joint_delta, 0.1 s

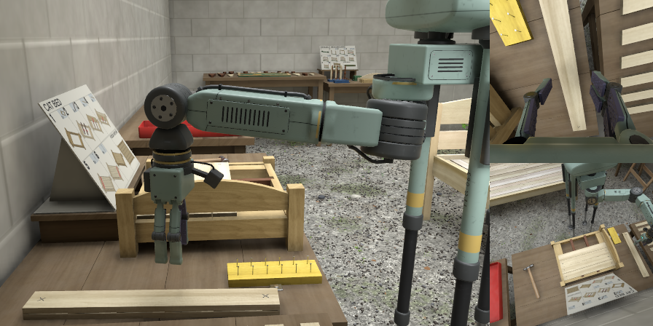R joints -71 98 85 83 -97 -95 1, 732 283 135, 1 1 -100, 24 97 1, 68. Torso joints 594. Base. Camera 670 1048 489, -8 -96 -26, -100 8 -1

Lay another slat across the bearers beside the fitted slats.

R530487512468508506424500 B500500500
